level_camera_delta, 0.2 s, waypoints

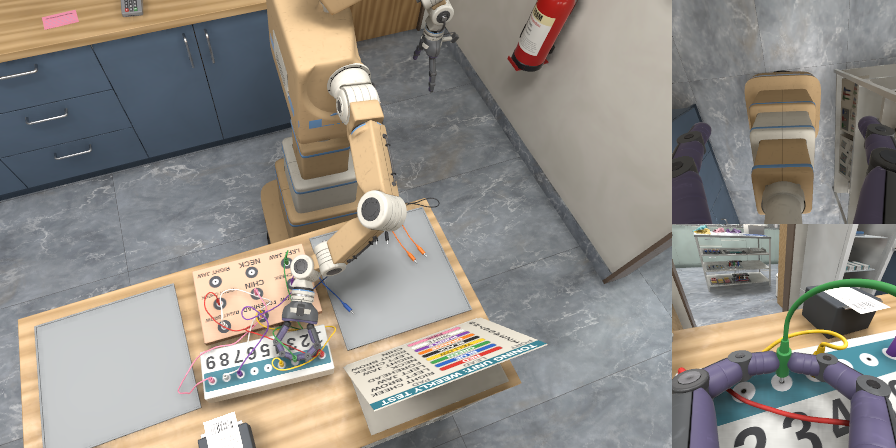R -62 1212 266, -10 25 -96, -99 -2 10, 5, tips 0 -12 130, 0 10 130. L 327 1123 1188, 0 100 0, 27 0 -96, 126, tips 0 75 146, 0 -74 147. Base. Camera 1310, 3 88 48, 100 -3 0

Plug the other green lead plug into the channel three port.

R500505499500500501495t500513492i500479486 L500500499 B500500500
